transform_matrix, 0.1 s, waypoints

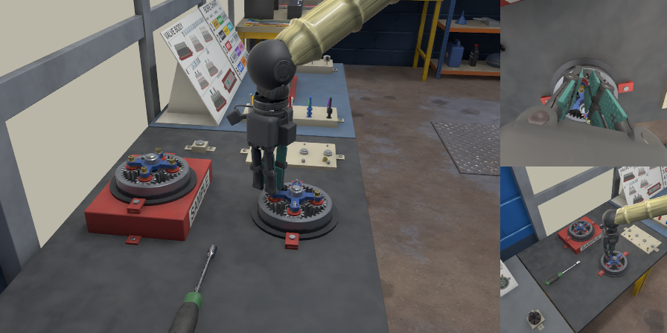R 697 -247 71, 0 0 -100, -26 -97 0, 15. Base. Camera 456 475 509, 32 -82 -47, -93 -36 0
matrix: 0.966 -0.259 0.003 0.697 -0.259 -0.966 0.002 -0.247 0.003 -0.003 -1.000 0.071; gripper: 0.015
base: 0.000 0.000 0.000

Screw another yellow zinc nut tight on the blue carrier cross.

matrix: 0.813 0.583 0.008 0.694 0.583 -0.813 0.006 -0.235 0.010 0.000 -1.000 0.071
